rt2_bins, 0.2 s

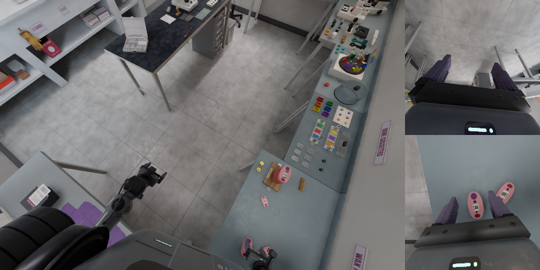R 37 -322 93, 35 -5 -94, -15 -99 -1, 70. L 230 292 183, 44 5 -90, 19 97 15, 94. Base. Camera 213 18 984, 34 12 -93, 32 -95 0

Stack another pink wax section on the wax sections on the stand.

0 113 131 114 128 128 129 65 128 128 128 128 128 128 0 128 128 128
